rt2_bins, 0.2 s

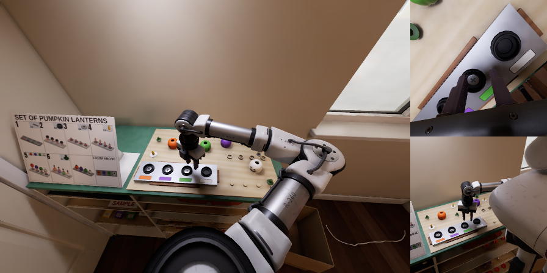R 614 14 954, 0 -1 -100, -72 -70 0, 35. Base. Camera 252 -8 1449, 73 -7 -68, -9 -100 0

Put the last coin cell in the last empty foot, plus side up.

0 133 103 132 128 128 99 164 128 128 128
